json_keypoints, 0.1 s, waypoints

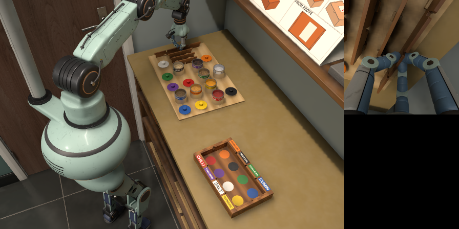R 671 77 36, 0 0 -100, 55 83 0, 0, tips 0 -10 147, 5 5 145, -5 5 146. Base. Camera -447 -759 1090, 51 42 -75, 60 -80 -4
{"arm": {"points": [671.8, 77.0, 156.1, 665.8, 68.7, 36.1, 677.1, 85.7, 36.1], "thumb": [0.0, -10.3, 146.9], "index": [5.4, 4.9, 145.3], "middle": [-5.2, 4.9, 146.0]}, "base": [0.0, 0.0, 0.000]}

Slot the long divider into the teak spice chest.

{"arm": {"points": [672.2, 77.1, 173.1, 660.9, 59.7, 53.0, 683.9, 95.0, 53.2], "thumb": [0.0, 13.6, 132.4], "index": [-18.9, -11.0, 125.6], "middle": [19.3, -11.3, 124.2]}, "base": [-0.2, 0.0, 0.000]}
